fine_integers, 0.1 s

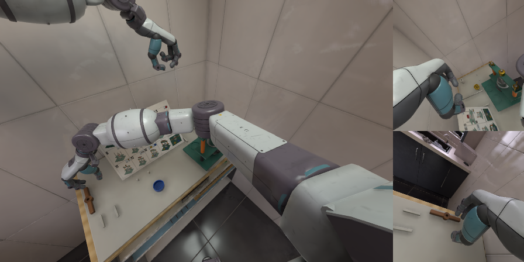R 497 381 949, 2 -1 -100, -20 98 -1, 46, tips 21 25 153, 34 91 155, 9 92 154. L 702 -50 1326, 0 1 -100, -52 86 1, 11, tips 24 -36 133, 26 -81 135, 9 -55 93. Base. Head -15 46. Camera 122 -21 1539, 67 -18 -72, -26 -97 0
49748,38116,94893,-3144,31093,-206,4644,2106,2463,15292,3353,9133,15467,911,9162,15425,70248,-5046,132553,-8410,30238,153,1136,2429,-3594,13329,2581,-8083,13533,878,-5458,9289,0,0,0,-2607,7983

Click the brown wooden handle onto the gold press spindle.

48373,42095,92338,-5582,30864,-493,4657,2117,2446,15294,3334,9178,15476,909,9145,15421,70251,-5023,132542,-8411,30237,130,1121,2399,-3629,13359,2554,-8087,13535,878,-5449,9241,-8,10,1,-2604,7984
